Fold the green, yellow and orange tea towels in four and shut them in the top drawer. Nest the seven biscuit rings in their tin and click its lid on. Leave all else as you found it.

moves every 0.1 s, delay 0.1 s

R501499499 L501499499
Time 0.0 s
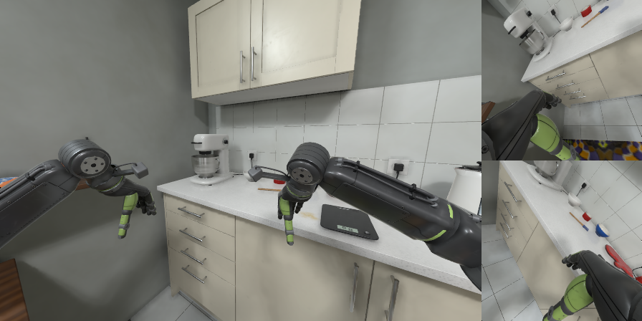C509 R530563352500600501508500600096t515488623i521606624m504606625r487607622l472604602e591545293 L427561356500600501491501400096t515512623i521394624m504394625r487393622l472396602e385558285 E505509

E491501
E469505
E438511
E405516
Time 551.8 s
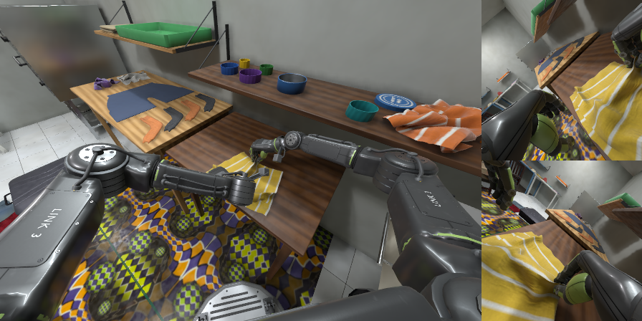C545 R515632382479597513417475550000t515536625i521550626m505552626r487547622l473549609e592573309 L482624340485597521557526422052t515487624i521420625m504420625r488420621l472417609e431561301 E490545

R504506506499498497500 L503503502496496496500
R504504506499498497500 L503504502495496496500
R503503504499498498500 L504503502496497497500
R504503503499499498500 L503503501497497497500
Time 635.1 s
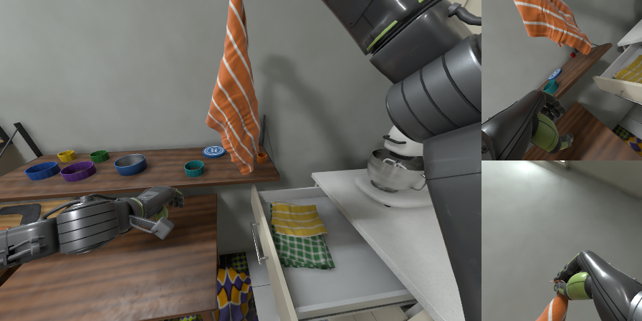C530 R491458382461546580479411542000t515540625i522551626m504551626r487547621l473549609e559508296 L453590330506594533484534407040t515481624i521426625m504425625r487425622l472423609e375559261 E494530

E500452
E500451
hold
hold
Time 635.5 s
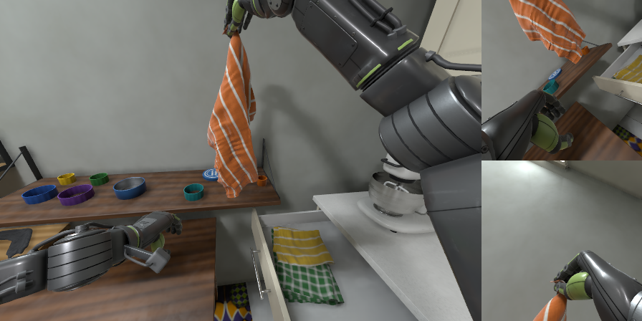C521 R491461382461546580479411542000t515540625i522551626m504551626r487547621l473549609e559511296 L453594329506594533484534407040t515481624i521426625m504425625r487425622l472423609e375563261 E494521

hold
hold
hold
hold
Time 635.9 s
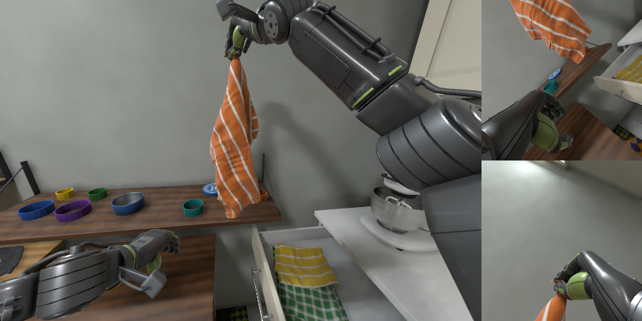C518 R491462382461546580479411542000t515540625i522551626m504551626r487547621l473549609e559513296 L453595329506594533484534407040t515481624i521426625m504425625r487425622l472423609e375564261 E494518

hold
hold
hold
hold
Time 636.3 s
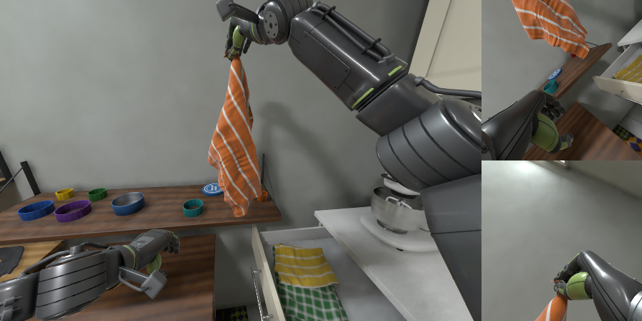C518 R491462382461546580479411542000t515540625i522551626m504551626r487547621l473549609e559513296 L453595329506594533484534407040t515481624i521426625m504425625r487425622l472423609e375564261 E494518

hold
hold
hold
hold
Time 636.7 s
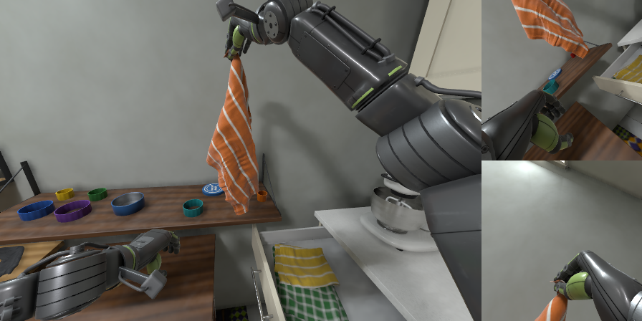C518 R491462382461546580479411542000t515540625i522551626m504551626r487547621l473549609e559513296 L453595329506594533484534407040t515481624i521426625m504425625r487425622l472423609e375564261 E494518

hold
hold
hold
hold
